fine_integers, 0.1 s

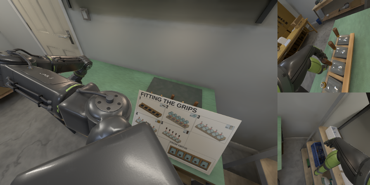R 505 -189 505, 0 0 -100, 100 0 0, 96, tips 15 -12 123, 21 106 124, 4 106 125, -13 107 122, -28 104 102. L -126 696 132, -4 4 -100, 99 -10 -5, 11, tips 15 -33 124, 24 -62 126, 6 -56 125, -10 -43 56, -22 -42 51. Base. Head 66 46. Camera 52 75 615, 28 63 -72, 91 -41 0
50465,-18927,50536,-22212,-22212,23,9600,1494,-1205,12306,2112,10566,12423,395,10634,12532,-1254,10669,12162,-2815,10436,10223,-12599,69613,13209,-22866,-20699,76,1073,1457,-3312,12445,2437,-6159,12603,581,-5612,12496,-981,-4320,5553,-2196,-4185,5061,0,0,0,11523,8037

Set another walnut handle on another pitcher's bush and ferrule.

50465,-18916,50539,-22210,-22207,22,9600,1492,-1200,12307,2113,10562,12425,393,10631,12533,-1256,10666,12164,-2816,10434,10224,-12558,69654,13152,-22872,-20696,80,7,1757,-4312,12095,2237,-5209,12253,586,-5477,12449,-992,-4344,5541,-2146,-4141,5097,7,3,1,11504,8034
